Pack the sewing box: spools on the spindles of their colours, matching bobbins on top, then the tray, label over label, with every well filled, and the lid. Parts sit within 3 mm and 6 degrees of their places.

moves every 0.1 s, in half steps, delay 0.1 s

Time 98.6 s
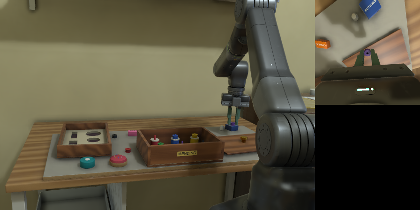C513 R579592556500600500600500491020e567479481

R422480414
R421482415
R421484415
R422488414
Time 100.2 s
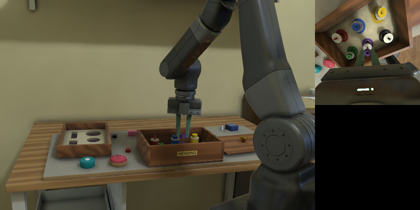C513 R522587495500600500600500491020e545458440

hold
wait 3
R503500500
hold
hold
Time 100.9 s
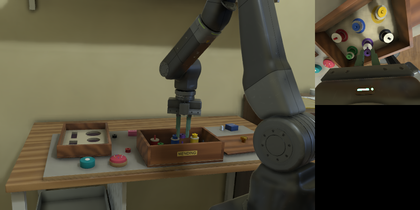C513 R522588495500600500600500491020e545458440

hold
R501506498
R501514498
R500518500
R500518500
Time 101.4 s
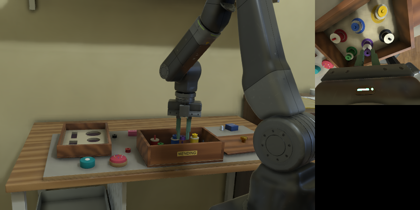C513 R522590495500600500600500491020e545458441

R501520498
R501522498
R500516500
R501510498
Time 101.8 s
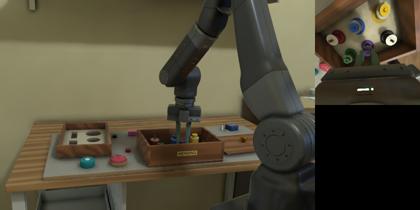C513 R522594495500600500600500491020e542460444

hold
hold
hold
R501500498500500500512
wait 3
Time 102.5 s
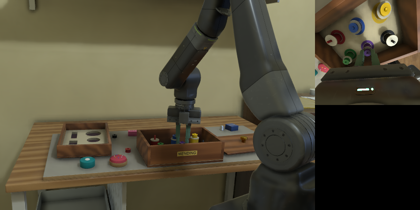C513 R522595495500600500600500491020e541461445

hold
hold
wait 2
R500486500
R498470499500502500508
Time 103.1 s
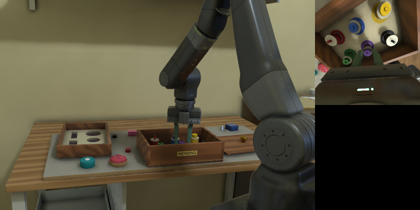C513 R522595495500600500600500491032e541461445

R489454502500506500500
R474446505500510500500
R449452511500520500500
R426464514500530500500
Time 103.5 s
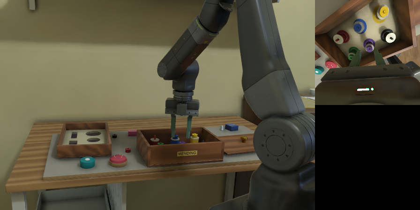C513 R519587496500600500599500487040e544458440

R408480518500536500500
R401490521500538500500
R399498521500540500500
R400502522502540501500
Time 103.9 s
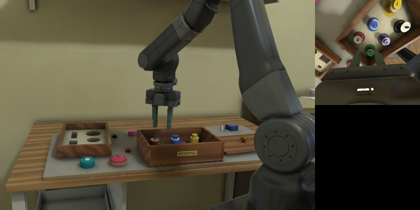C513 R501582500500600500593500463040e537461441

R407510520502536501500
R417522517499532502500
R435538513499526502500
R456548509502520501500
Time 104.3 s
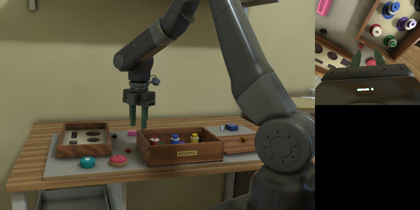C513 R481584504501600500580499439040e525468446

R476544505502510501500
R490532500502504501500
R498516499
hold
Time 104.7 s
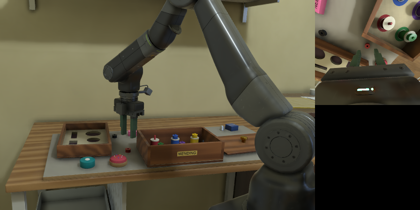C513 R474593506500600500573500432040e518474450

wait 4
R503498500
hold
hold
hold
R502518501
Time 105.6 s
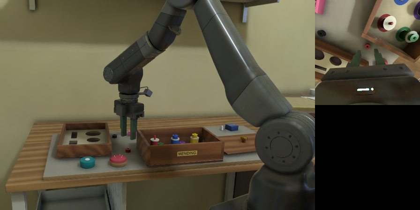C513 R474594506500600501573500432040e518475450

R502540501
R501552498
R501548498
R501536498
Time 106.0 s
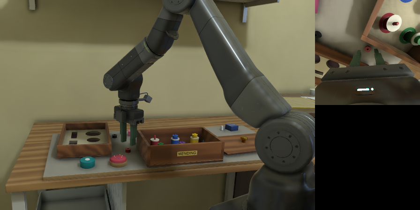C513 R474601506500600500573500432040e515478453

R503524500499500502475
R503510500
R503504500500500500500
hold
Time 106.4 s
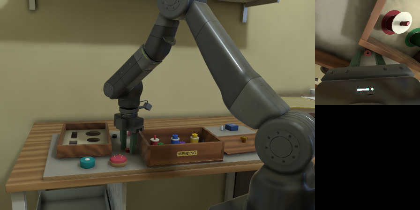C513 R474607506500600500573500432040e512481455

hold
R501498498
hold
R501498498500500500494
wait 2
R503486500500500500490
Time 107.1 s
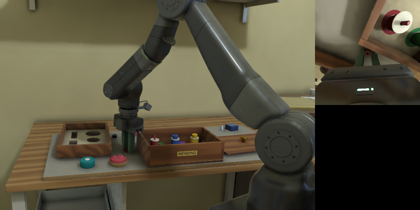C513 R474607506500600500573500432019e512481455

R503468500
R501442498
R504424498
R514414501500498500500
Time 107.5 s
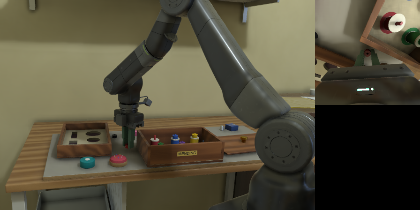C513 R474601506500600500573500432019e515478453

R530420503500496500500
R554446505500492500500
R574474508500490500500
R584498508500488500500
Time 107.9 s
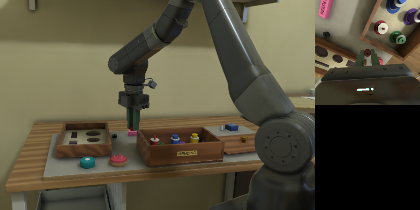C513 R480585507500600500576500434019e524470448

R582512507500488500500
R564516506500490500500
R540510503500494500500
R520504500
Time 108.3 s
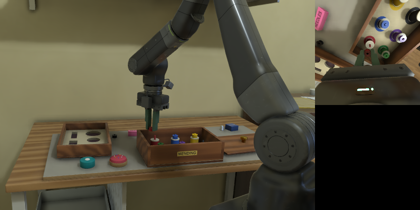C513 R496587508499600500581500441019e531466449

hold
hold
hold
hold
R501498498500498500500
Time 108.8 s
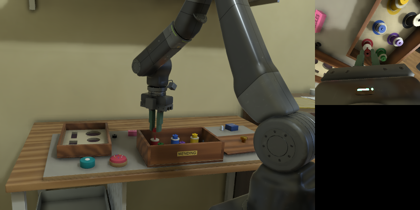C513 R498587509500600500581500442019e532466449

R501500498
hold
hold
hold
R501506498
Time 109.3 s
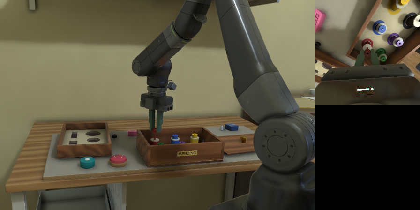C513 R498588508500600500582500442019e532466449

R500514500
R500518500
R501518498
R502520497
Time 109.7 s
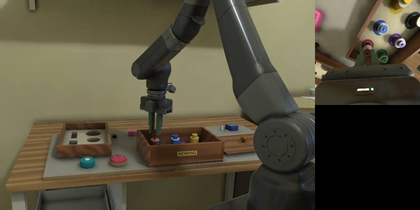C513 R498591509500600500582500442019e531467450

R501522498
R501516498
R501508498
R501502498
